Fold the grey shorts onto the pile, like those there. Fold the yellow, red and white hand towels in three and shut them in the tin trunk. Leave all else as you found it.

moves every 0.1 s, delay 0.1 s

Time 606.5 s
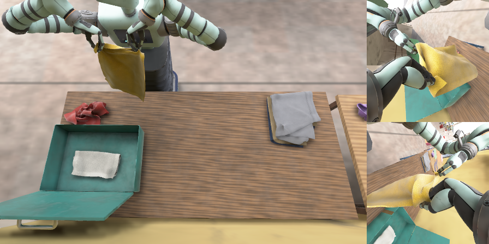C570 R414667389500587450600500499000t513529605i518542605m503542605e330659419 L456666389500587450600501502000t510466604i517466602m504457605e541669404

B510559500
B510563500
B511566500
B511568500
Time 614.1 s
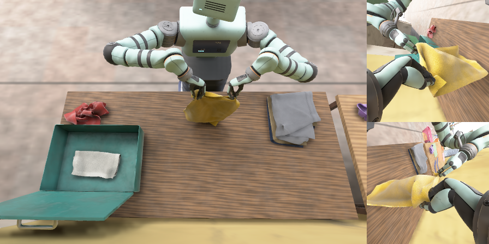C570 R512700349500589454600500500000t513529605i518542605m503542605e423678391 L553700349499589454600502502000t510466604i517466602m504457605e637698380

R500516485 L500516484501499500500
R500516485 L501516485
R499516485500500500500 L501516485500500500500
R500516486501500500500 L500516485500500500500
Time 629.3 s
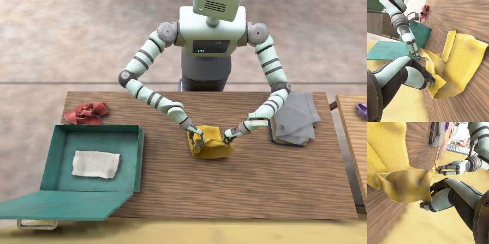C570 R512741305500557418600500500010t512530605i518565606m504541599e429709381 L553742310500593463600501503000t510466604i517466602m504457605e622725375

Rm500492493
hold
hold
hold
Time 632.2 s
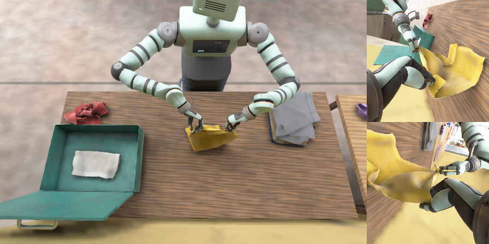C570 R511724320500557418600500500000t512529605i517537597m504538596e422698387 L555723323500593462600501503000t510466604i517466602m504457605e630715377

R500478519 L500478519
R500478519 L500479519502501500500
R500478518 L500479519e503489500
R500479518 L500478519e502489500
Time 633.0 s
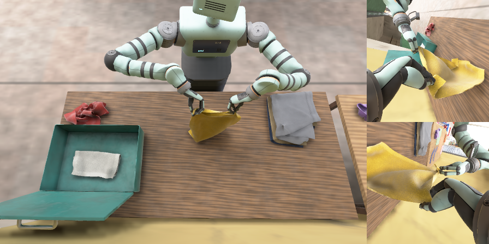C570 R511707335499557418600500500000t512529605i517537597m504538596e419687392 L555706338500594465600501502000t510466604i517466602m504457605e634703378

R500478518 L500478518
R500478518499500500500 L500478518
R500478519498500500500 L500478518501500500500
R500478519 L500477518
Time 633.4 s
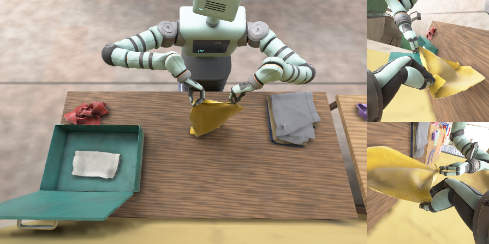C570 R511696344499555417600500499000t512529605i517537597m504538596e418680396 L555696347499594467600502503000t510465604i517466602m504457605e635694379

R500478518499500500500 L500478518501500500500
R500478518498500500500 L501478518
R501478518 L500478518501500500500
R501478517 L500478518
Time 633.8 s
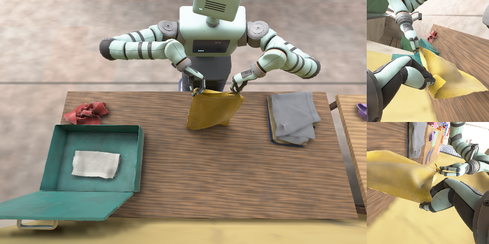C570 R511687351499553415600500499000t512529605i517537597m504538596e418674399 L555687355499595468600502503000t510465604i517466602m504457605e636686381

R500478517 L501478518
R500478517 L500478519
R500478518 L500478519
R500478517 L500479518
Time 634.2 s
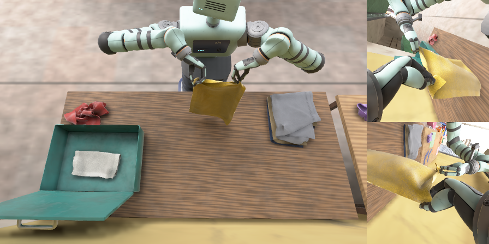C570 R511678359499553415600500499000t512529605i517537597m504538596e418669403 L555678362499595468600502503000t510465604i517466602m504457605e636678384

R500480515 L500480517
R500481514 L500481516
R500485511 L501485513
R500489509 L501489509
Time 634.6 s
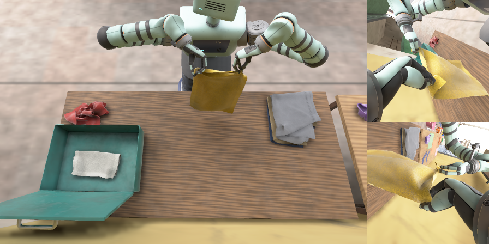C570 R511671364499553415600500499000t512529605i517537597m504538596e419665405 L555670369499595468600502503000t510465604i517466602m504457605e636672386

R500493505 L500494505
hold
hold
L500498501
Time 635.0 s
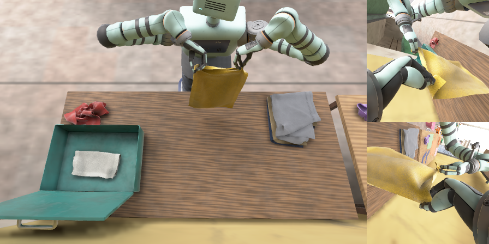C570 R511669365499553415600500499000t512529605i517537597m504538596e419664405 L555669370499595469600502503000t510465604i517466602m504457605e635671386

hold
hold
hold
hold
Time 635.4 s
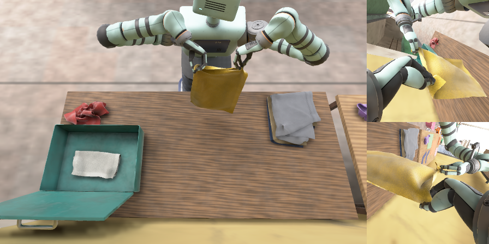C570 R511669365499553415600500499000t512529605i517537597m504538596e419664405 L555669370499595469600502503000t510465604i517466602m504457605e635671386

hold
hold
hold
hold
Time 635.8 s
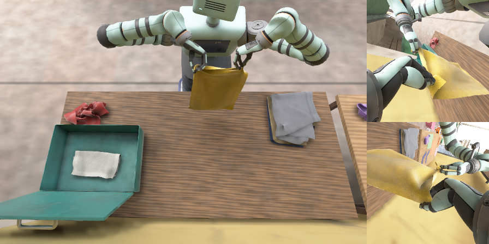C570 R511669365499553415600500499000t512529605i517537597m504538596e419664405 L555669370499595469600502503000t510465604i517466602m504457605e635671386

hold
hold
hold
hold
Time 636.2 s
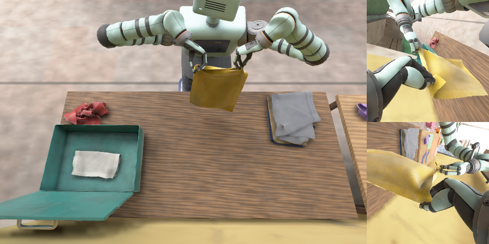C570 R511669365499553415600500499000t512529605i517537597m504538596e419664405 L555669370499595469600502503000t510465604i517466602m504457605e635671386

hold
hold
hold
hold
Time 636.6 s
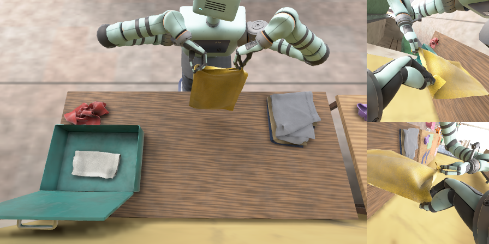C570 R511669365499553415600500499000t512529605i517537597m504538596e419664405 L555669370499595469600502503000t510465604i517466602m504457605e635671386

hold
hold
hold
hold
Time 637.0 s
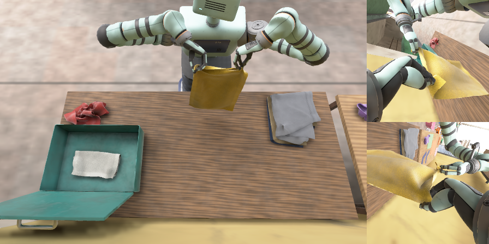C570 R511669365499553415600500499000t512529605i517537597m504538596e419664405 L555669370499595469600502503000t510465604i517466602m504457605e635671386

hold
hold
hold
hold
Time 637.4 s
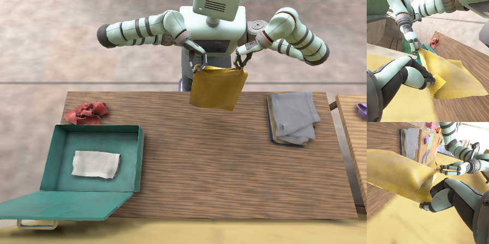C570 R511669365499553415600500499000t512529605i517537597m504538596e419664405 L555669370499595469600502503000t510465604i517466602m504457605e635671386

hold
hold
hold
hold
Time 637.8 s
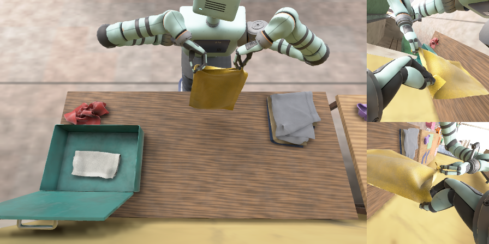C570 R511669365499553415600500499000t512529605i517537597m504538596e419664405 L555669370499595469600502503000t510465604i517466602m504457605e635671386

hold
hold
hold
hold
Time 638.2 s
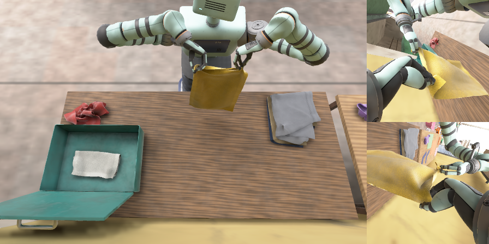C570 R511669365499553415600500499000t512529605i517537597m504538596e419664405 L555669370499595469600502503000t510465604i517466602m504457605e635671386

hold
hold
R500505503 L501505502e499507496
R499512504 L501512502e503513496
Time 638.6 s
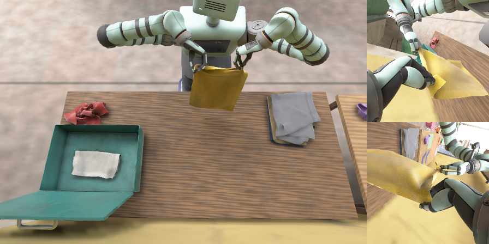C570 R511670365499553415600500499000t512529605i517537597m504538596e419664405 L555670370499595469600502503000t510465604i517466602m504457605e635672386

R499518504501500500500e494505504 L501518501498500499500
R499521503502500500500 L501522500
R499522502502500500500 L501523501498500500500
R500523500503499500500 L501523500498500500500
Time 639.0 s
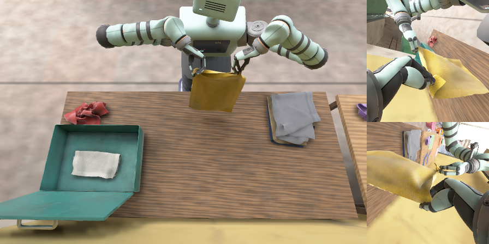C570 R511678366499555416600500499000t512529605i517537597m504538596e417666407 L555678370500594467600501503000t510465604i517466602m504457605e637676386

R500523497 L501522496498500500500
R500522494502500500500 L500522492498500500500
R500520491502500500500 L500521489497500500500
R500518490502500500500 L501519488
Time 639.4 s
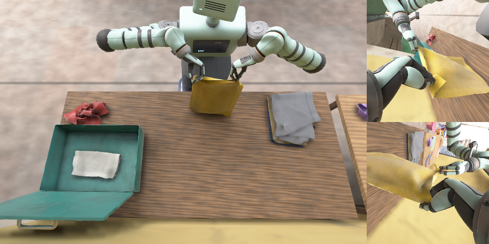C570 R511690363500558418600500500000t512529605i517537597m504538596e416671404 L555690366500593463600501503000t510465604i517466602m504457605e640686385

R500517488e501515489 L501517487498500500500
R500516486501500500500 L500516486498500500500
R500515484 L500516483498500500500
R500515482501500500500 L501515482498500500500
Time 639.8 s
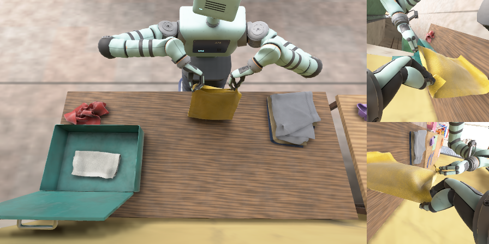C570 R511698356500559420600500500000t512529605i517537597m504538596e416677400 L555698359500592461600501502000t510465604i517466602m504457605e640693383

R500514481501500500500 L501514482498500500500
R500514481501500500500 L500514481498499500500
R500514482501500501500 L500515482e495519495
R500514482 L501516483498500499500e494520495
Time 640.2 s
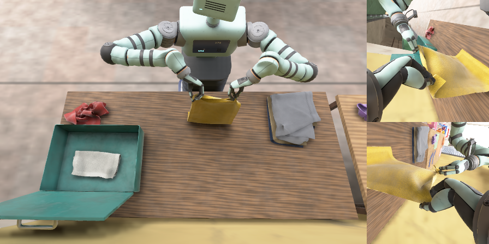C570 R511705348500561421600500500000t512529605i517537597m504538596e417683396 L555705350500591459600502503000t510465604i517466602m504457605e639700382

R500515482501500500500 L501516483
R500515483 L500515483
R500515483 L500515483
R500515483500500500500 L501515483
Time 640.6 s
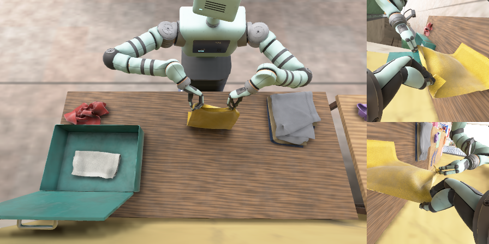C570 R511713339500562422600500500000t512529605i517537597m504538596e418688393 L555713342500591458600501502000t510465604i517466602m504456605e637707380

R500515483501500500500 L500515483
R500514482 L500515483
R499514482 L501515483
R500514482500500500500 L501514483
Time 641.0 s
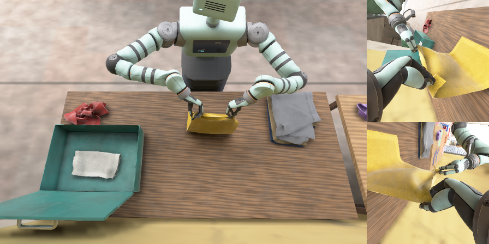C570 R511720331500563422600500500000t512529605i517537597m504538596e420693390 L555720333500591458600501502000t510465604i517466602m504456605e635713380

R500514481501500500500 L500514483
R500513481 L500514482
R500512481501500500500 L500513482
R500511481 L501512481
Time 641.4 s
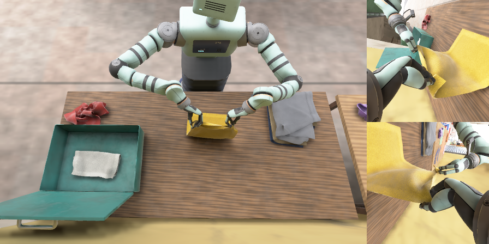C570 R511727322500565424600500500000t512529605i517537597m504538596e422698387 L555727325500591458600501502000t510465604i517466602m504456605e632718378

R500511480501500500500 L501512481
R500511479 L500511480
R500510479501500500500 L500511480
R500511480 L500511480
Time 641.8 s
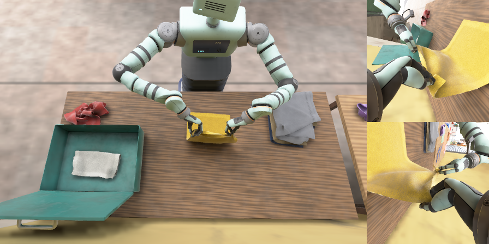C570 R511733313500566425600500500000t512529605i517537597m504538596e426701384 L555733316500591458600501502000t510465604i517466602m504456605e627721377

R500511480501500500500 L501511481
R500511480 L501512481
R500511481501500500500 L501513481
R500512481 L500513482
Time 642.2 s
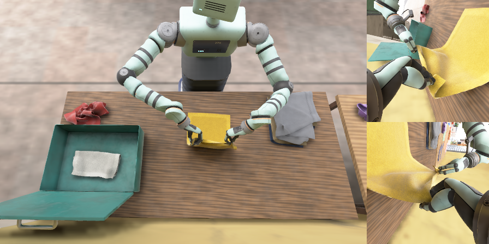C570 R510739304500568426600500500000t512529605i517537597m504538596e430704380 L555739306500591458600501502000t510465604i517466602m504456605e622724375

R500512481501500500500 L500513482
R500512482502500500500 L501513482
R500511483 L500512483
R500510484501500500500 L500511485
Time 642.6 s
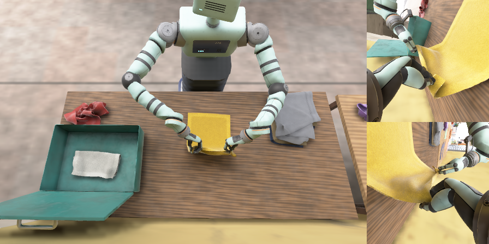C570 R510745295500569428600500500000t512529605i517537597m504538596e436707377 L555746298500591458600501502000t510465604i517466602m504456605e616725373

R500508488501500500500 L501508489
R500506492 L501505493
L500502497
R500499500500500500500
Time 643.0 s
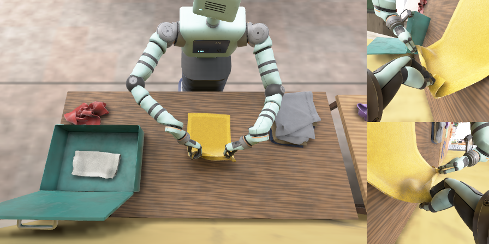C570 R510749291500570429600500500000t512529605i517537597m504538596e439710375 L555749294500591458600501502000t510465604i517466602m504456605e613726372

L500498501500500500500
hold
hold
hold
R498501502501501500500 L499502501501500500500
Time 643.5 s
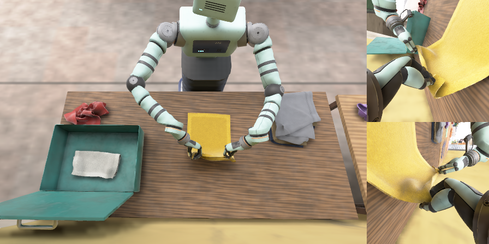C570 R510749291500570429600500500000t512529605i517537597m504538596e439710375 L555749294500591458600501502000t510465604i517466602m504456605e612725372

R495505503 L498506501502501500500
R493509504502501499500 L496508501504501500500
R493512505502501498500 L496510501505501500500
R495512506502501499500 L497511501504501500500
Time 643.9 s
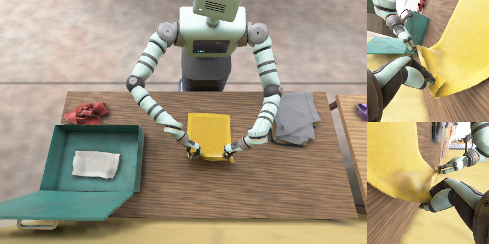C570 R508752291500572431600499498000t512529605i517537597m504538596e438712376 L553753294500593463600501501000t510465604i517466602m504456605e609726371

R498511507502501499500 L499510502504501499500
R499511509502501500500e500503501 L500510505504501499500
R500510510502500500500e499502501 L501510508503500500500
R501509513502500500500 L502509511503500500500
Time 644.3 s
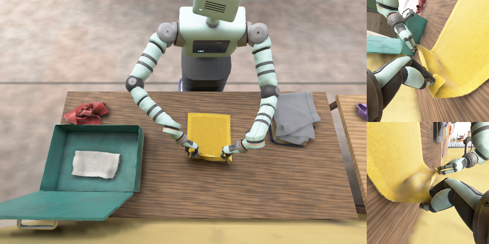C570 R507758294499574433600498497000t512529605i517537598m504538596e436713377 L552758295500595468600500499000t510465604i517466602m504456605e607727371

R501510514502500500500 L502509513504500500500
R501509514502500500500 L502509514504500500500
R501509515502500500500 L501509515503500500500
R501508515 L501510515503499500500
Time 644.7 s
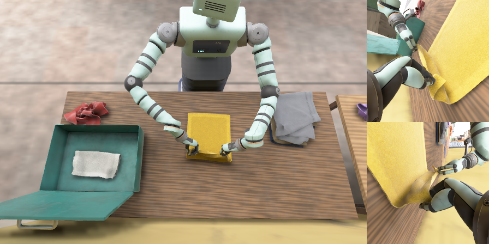C570 R507763299499576435600498496000t512529605i517537598m504538596e434715379 L553763300499596474600500499000t510465604i517466602m504456605e610731373

R501508514502500500500 L502509514504500500500
R500508514 L502509513504500500500
R500508514502499500500 L501509513504500500500
R501507514502499500500 L501509513504500500500
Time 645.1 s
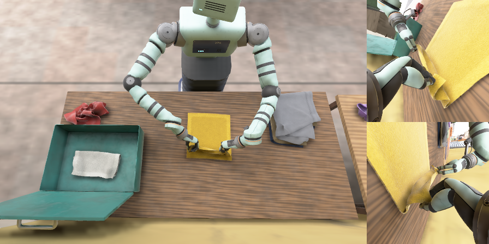C570 R508767305499577437600498496000t512529605i517537598m504538596e432717380 L553768306500598479600500500000t510465604i517466602m504456605e613734375

R501507515502500500500 L502508513504500500500
R501506515502500500500 L502508514504500500500
R501505514502500500500 L501508514504500500500
R501505514502500500500 L501507514503500500500t507469482
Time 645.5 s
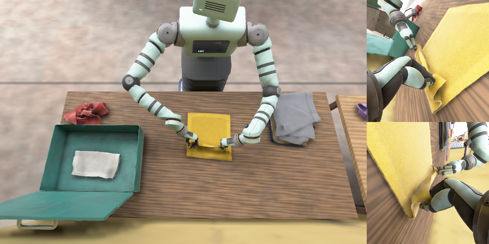C570 R508771311499579439600498496000t512529605i517537598m504538596e430718382 L553772311499599485600501499000t510465604i517466602m504456605e615737377

R500504514502500500500 L501507515503500500500
R500503513502499500500 L501505515503500500500
R501502512502499500500 L502504513503500500500
R501501510 L502504511
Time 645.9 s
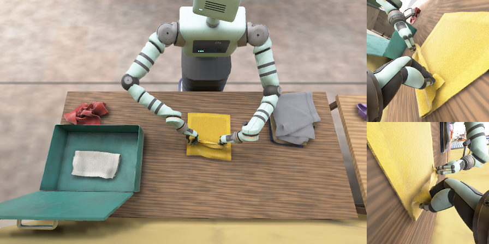C570 R508773316500581441600498497000t512529605i517537598m504538596e429720384 L554775317499599489600501499000t510465604i517466602m504456605e617739379

R500500507501500500500 L501502508502500500500
R500500505 L501500505
hold
hold
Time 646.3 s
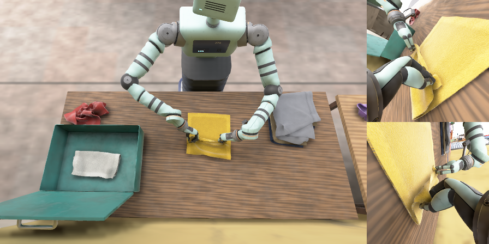C570 R508774318500582443600498496000t512529605i517537598m504538596e428720384 L554777320499600492600501499000t510465604i517466602m504456605e618740380

hold
R500494497 L500495498499499499500
R500490493498500500500 L500492494498499499500
R500488490497500500500 L500489490497500500500
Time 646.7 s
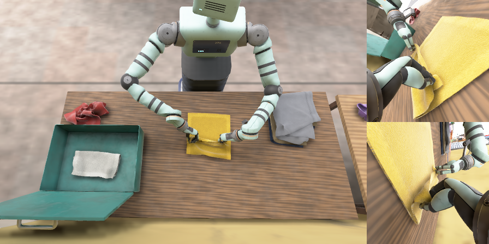C570 R508773317499581442600498496000t512529605i517537598m504538596e428719384 L554775318500600491600500500000t510465604i517466602m504456605e618739379

R500486488497500500500 L500486487496500500500
R500485486497499500500 L500486487496500500500
R500485486497499500500 L501486487497500500500
R499486486497500500500 L501486487497500499500
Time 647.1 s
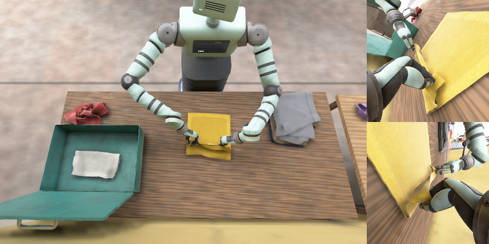C570 R508767310500579439600498497000t512529605i517537598m504538596e430716382 L553770312500599486600500500000t510465604i517466602m504456605e615735377

R499485485496500500500 L500485487496500499500
R499485485496500500500 L500485487496500500500
R500485485497500500500 L500485486495499500500
R500485485497500500500 L500485487495499500500
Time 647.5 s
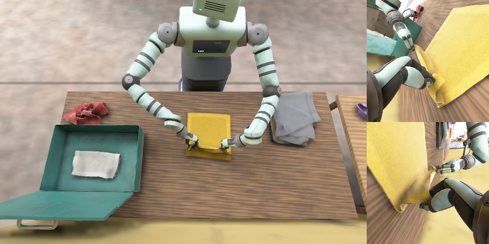C570 R508762303500576435600498497000t512529605i517537598m504538596e432714380 L553764305500598480600500500000t510465604i517466602m504456605e612731374

R500484485497500500500 L500484487495500500500
R500485485496500500500 L500484486495500500500
R499487485 L500485486495500500500
R499489484497500500500 L500487487495500499500
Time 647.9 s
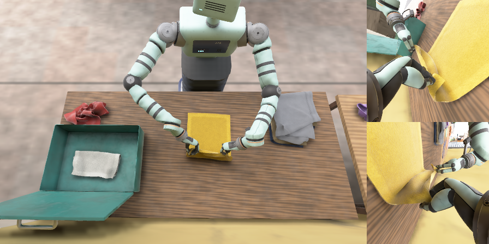C570 R507757297500573432600498497000t512529605i517537598m504538596e434713378 L553759299500597474600500500000t510465604i517466602m504456605e610728372

R500491484496500500500 L500490487495500499500
R500495482496500500500 L500492486496500500500
R499497480496500500500 L500494486497500500500
R499499482496500500500 L499495487497500500500
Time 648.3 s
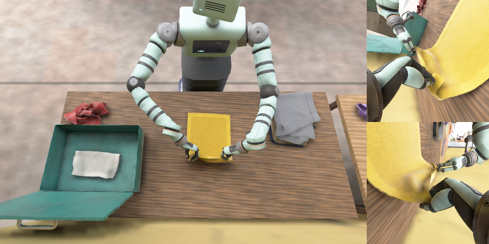C570 R507755287500570428600497497000t512529605i517537597m504538596e440714375 L553755291500595468600500499000t510465604i517466602m504456605e604723369

R500500486497500500500 L500498491497499500500
R500505495 L500504499499499500500
R500511505 L501511506502500500500
R501513512501500501500 L501513511503500500500
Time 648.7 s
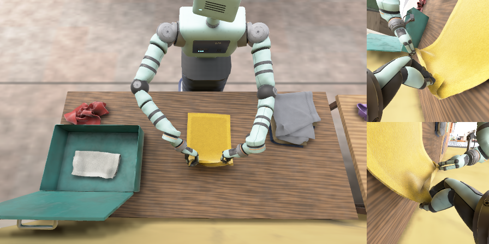C570 R507757283500568427600497497000t512529605i517537597m504538596e443716374 L552757289500594467600500500000t510465604i517466602m504456605e601722368

R501512515502500500500e497502502 L501512513503500500500
R501510517502500500500 L502511515503500500500
R501508518502500500500 L501510517503500500500
R501508520503500500500 L501509518503500500500
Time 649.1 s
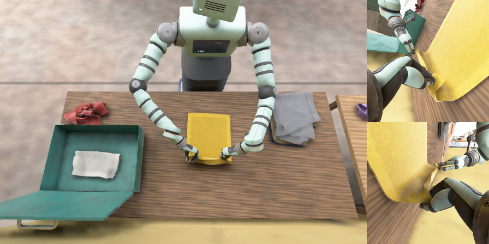C570 R507763290499570429600498497000t512529605i517537597m504538596e439717376 L553764295501596472600499500000t510465604i517467602m504456605e605728371

R501507520503500500500 L502508517503500500500
R501507520 L501508517504500500500
R501506520502499500500 L501509518505500500500
R501506519503499500500 L501509518505500500500
